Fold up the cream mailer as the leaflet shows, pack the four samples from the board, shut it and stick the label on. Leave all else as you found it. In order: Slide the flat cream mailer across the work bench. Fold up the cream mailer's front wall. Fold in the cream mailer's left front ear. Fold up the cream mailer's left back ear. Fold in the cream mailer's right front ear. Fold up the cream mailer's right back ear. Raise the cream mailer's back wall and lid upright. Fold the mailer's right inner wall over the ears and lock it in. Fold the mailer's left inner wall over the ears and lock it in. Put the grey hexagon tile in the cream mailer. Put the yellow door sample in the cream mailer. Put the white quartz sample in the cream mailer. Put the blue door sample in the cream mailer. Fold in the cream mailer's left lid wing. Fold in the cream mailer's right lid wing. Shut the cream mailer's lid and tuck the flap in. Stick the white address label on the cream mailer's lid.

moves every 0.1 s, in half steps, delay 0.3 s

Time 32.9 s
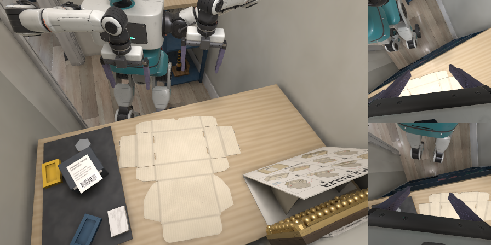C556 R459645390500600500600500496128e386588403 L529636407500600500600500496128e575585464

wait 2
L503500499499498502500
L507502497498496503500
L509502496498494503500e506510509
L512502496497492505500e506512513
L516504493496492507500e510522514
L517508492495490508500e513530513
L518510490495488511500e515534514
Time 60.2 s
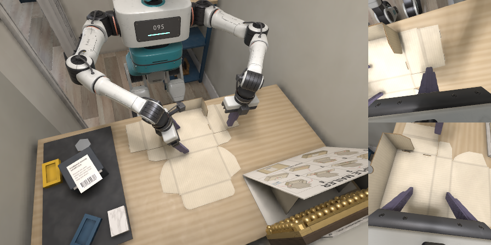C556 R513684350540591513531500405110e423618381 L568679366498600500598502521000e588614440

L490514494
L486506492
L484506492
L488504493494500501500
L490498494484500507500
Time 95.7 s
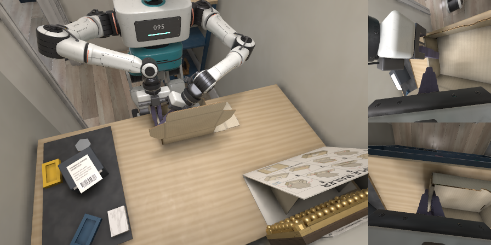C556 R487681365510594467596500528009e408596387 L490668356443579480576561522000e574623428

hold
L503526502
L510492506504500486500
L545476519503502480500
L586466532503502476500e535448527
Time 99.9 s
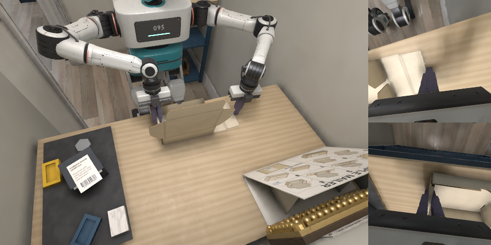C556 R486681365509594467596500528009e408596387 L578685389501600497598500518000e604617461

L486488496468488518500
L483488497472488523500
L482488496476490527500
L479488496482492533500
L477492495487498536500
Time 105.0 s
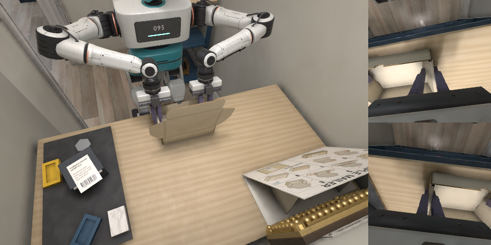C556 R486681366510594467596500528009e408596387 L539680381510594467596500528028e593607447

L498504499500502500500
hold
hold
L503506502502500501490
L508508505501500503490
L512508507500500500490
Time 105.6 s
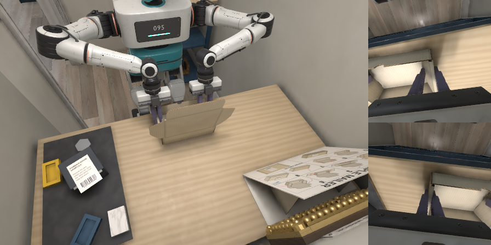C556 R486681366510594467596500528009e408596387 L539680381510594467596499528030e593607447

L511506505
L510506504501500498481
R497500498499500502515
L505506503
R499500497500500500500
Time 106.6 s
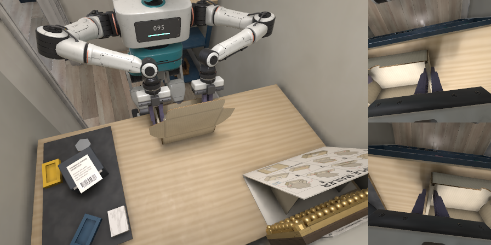C556 R487681365510594467596500528024e408596387 L541680382509594467596500528009e595607449

R507418497
R531416500506500494500 L497508501502502501500
R559436504512498489476
R592462508518496478500
R626480517526492466500e542524486
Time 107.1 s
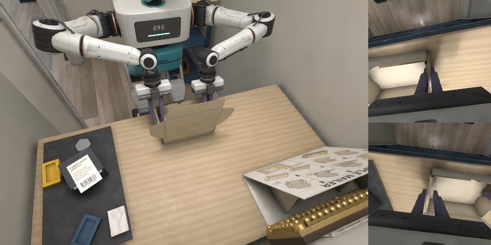C556 R488669365510594467596499528024e407592388 L542680382510594467596500528009e595607449

R652492529531490458500e549538481 L473506497
R498502499499500502500 L499502497500500500500
R494502499492500497500 L496502495
R508504503501500491516 L494504499503502495500
hold
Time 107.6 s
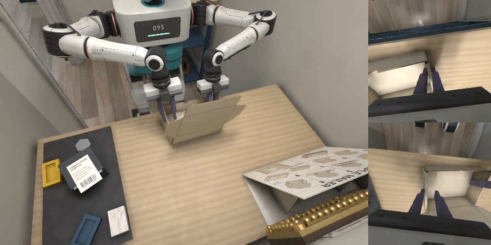C556 R499663363515597482596490527030e415594387 L549681384512594467594500533013e598608453

hold
hold
R541498509509500489467 L500504500
R581496518515496479500 L500506500
R595496522517494477500
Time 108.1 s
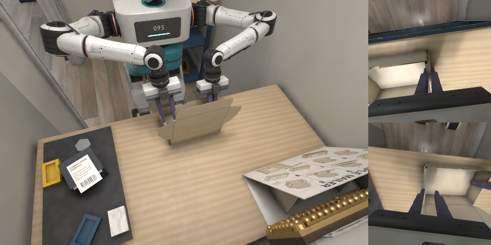C556 R498663363516596479596490528033e413593387 L548681383512594467594500533009e598608452

R593496520519496477500
R594498519519496477500
R595502517518494476500e546534494
R594504519518494476500e547534496
R593508518517496477500
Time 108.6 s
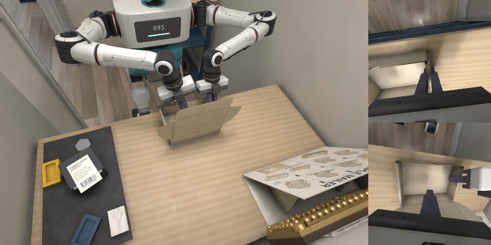C556 R520662368535594495591468527000e422599385 L547681383512594467594499533009e597608452

R588516517515496479500
R578526518513496482500
R547532511506498490500
R515534502
R501534498
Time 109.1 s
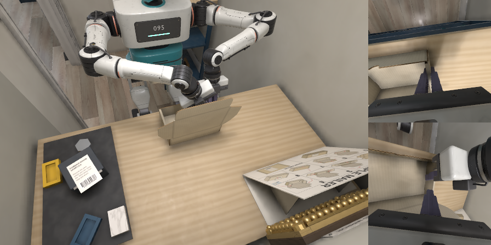C556 R546665373553584512581446525000e436610384 L547681383512594467594499533009e597608452

R498542499
R498544499501500503500
R497544498
hold
hold
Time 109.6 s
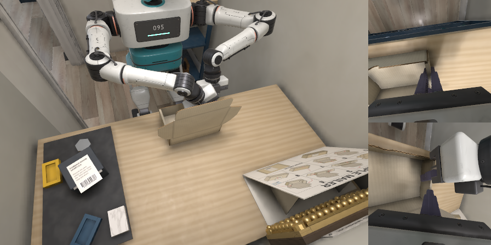C556 R550668374558581513577441524000e439616384 L548681383512594467595499533009e597608452

hold
hold
L502504497
hold
hold
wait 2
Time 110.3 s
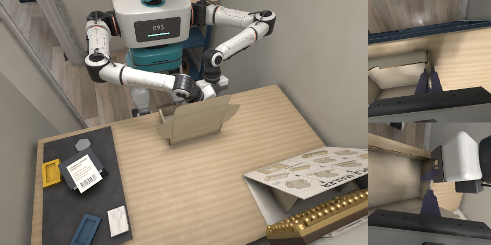C556 R550668374558580514577440523000e438617384 L547681383512594467595499533009e597608452

hold
hold
hold
L502504497500500500519
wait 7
R497534498 L502496501
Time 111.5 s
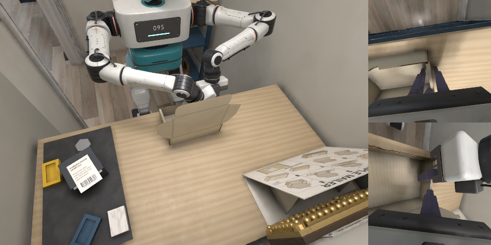C556 R550669374558580515577440523000e439617384 L547681383512594467595499532028e597608452

R497508501496496510500 L497472512502500501500
R485482502497494508500 L493446522503502502500
R443466497 L490424527
R397462488 L493412531502500501472
R379472483 L508420536503502507500
R379480479498502503540e391486498 L528434546508506514500
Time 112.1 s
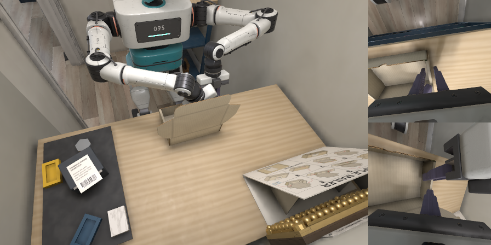C556 R547666374555582516578443526000e439615384 L547673386511594468595500532028e598606454

R378488473492510514540e402466510 L537448558509508520500
R375494467485520524540 L535458569510508522500
R372496463483526527540 L536464574511508524500
R372498460482528529540 L533470568511506521500
R370500459479530529540 L518484539506504513500
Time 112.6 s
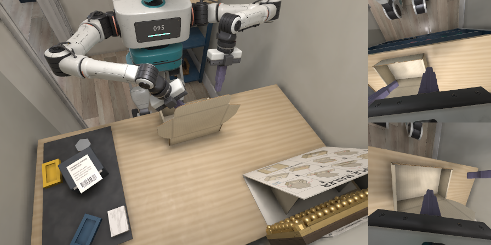C556 R514660368551586508583449524000e410610383 L552653399498596472596510528000e604601468

R370502459478532528536
R369506461479532527500e442474532
R368508462477532526500
R369508465475530525500
R370512466475530522500
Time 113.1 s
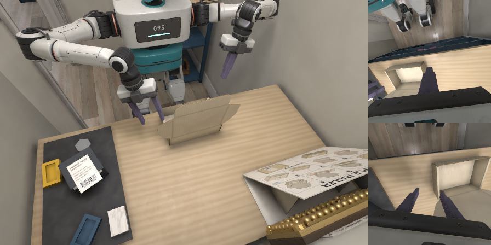C556 R479660357526594479597474505070e391601390 L557648411484596478595521524000e610606484

R371512465473532521500
R371510465472532523500e450514530 L500500500
R372510467470530521500e454516532
R372512467472528518500e452524536
R375510467477520514500e447534543
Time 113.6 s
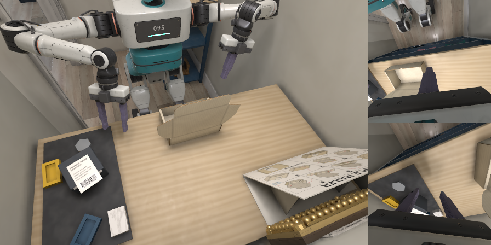C556 R443663348497588453598493480070e374601399 L557648411485596478595521524000e609606483

R389510471484514511500
R434506485
hold
hold
hold
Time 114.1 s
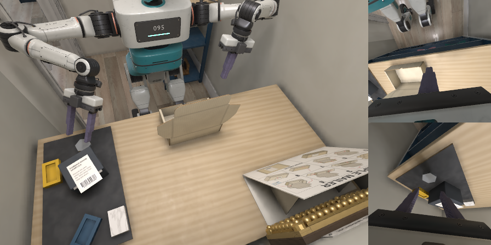C556 R411666340475575439592499462070e360609411 L557648411485596478595521524000e609606483

hold
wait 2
R499500502
hold
hold
R500504500
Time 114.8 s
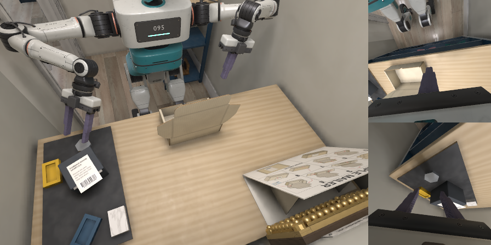C556 R410665340475575439592500462070e359610412 L557648411485596478595521524000e609606483

R499524497497500501500
R497548493
R500558493
R500556496
R501542498
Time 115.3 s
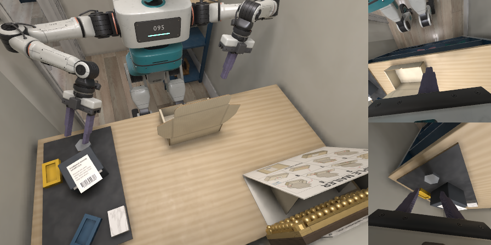C556 R410669340474574438592500462070e359610412 L557648411485596478595521524000e609606483

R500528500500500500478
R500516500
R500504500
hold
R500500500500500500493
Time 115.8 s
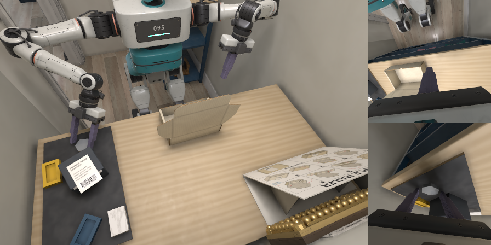C556 R410681339474574438592500461068e360614410 L557648411485596478595520524000e609606483

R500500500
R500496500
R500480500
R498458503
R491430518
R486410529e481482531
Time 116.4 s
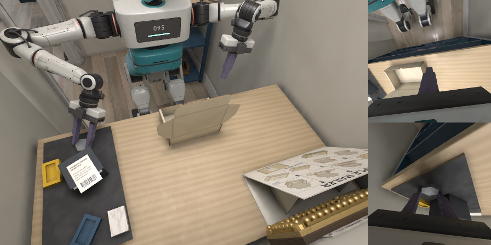C556 R410680339474574438592500461052e360614410 L557648411485596478595520524000e609606483

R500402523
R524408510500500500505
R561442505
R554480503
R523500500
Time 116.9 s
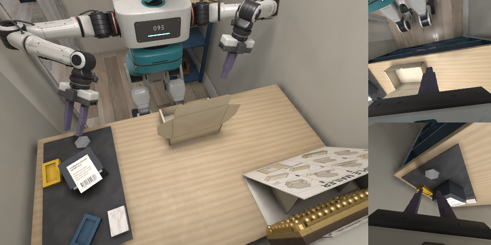C556 R409658344475574438592499462045e357610415 L557648411485596478595521524000e609606483

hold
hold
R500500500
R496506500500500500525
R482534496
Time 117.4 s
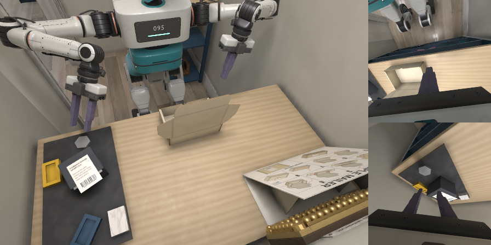C556 R418653344475574438592499462048e363604409 L557648411485596478595520524000e609606483

R469562493500498500500
R465572492502496501500
R468572492
R477574495
R487572499
R496554500
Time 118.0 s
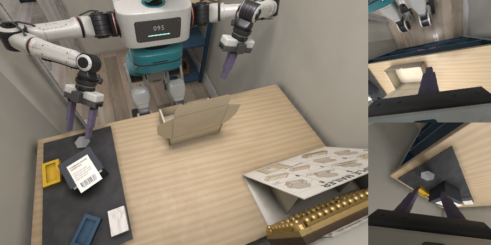C556 R412665343475574438593500463073e359610412 L557648411485596478595521524000e609606483

R500532500
R500514500500498500500
hold
hold
R502498501500500500472
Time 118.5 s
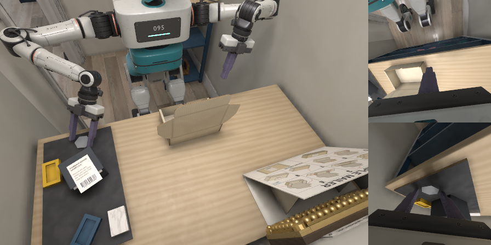C556 R409681342475574438593500463073e357615413 L557648411485596478595521524000e609606483

hold
R500500500
hold
hold
hold
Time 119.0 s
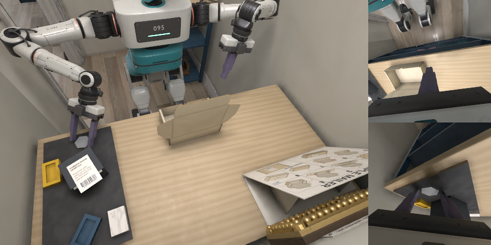C556 R409681342476574438593500464061e357616413 L557648411485596478595521524000e609606483

hold
R500500500500500500490
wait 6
R500480500
R500456500e499484506
R502426504
R507406507
R528406508500496500500
R553420509502492501500
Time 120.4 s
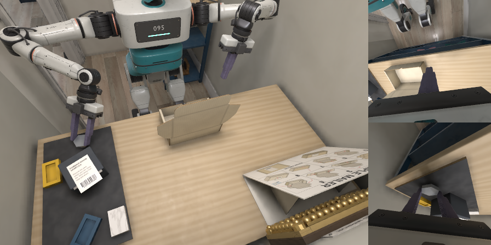C556 R409677342476574438593500464052e357614414 L557648411485596478595520524000e609606483

R579452509502486501500
R601484509503480499500e554456456
R609504507503478499500e560460453
R609508507501478498500e564470455
R610510509501478498500e567476457
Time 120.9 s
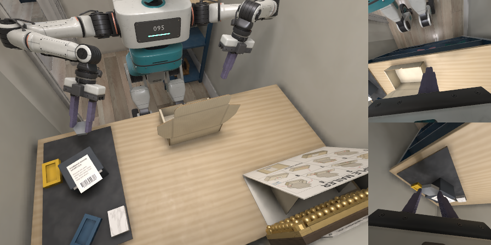C556 R420655344480575437595501470052e362605410 L557648411485596478595520524000e609606483

R610508509501478498500
R609508514501478498500
R609508518501478498500
R608506520499478497500
R607506524498480499500e579488476
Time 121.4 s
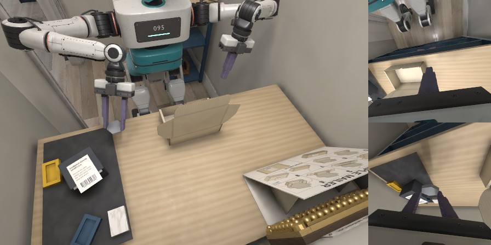C556 R450657346493576436600501490052e381597397 L557648411485596478595520524000e609606483

R607506524498478499500e580488481
R606508526500478500500e578494485
R606508526498478499500e576498488
R606506526497478498500
R607504524497478498500
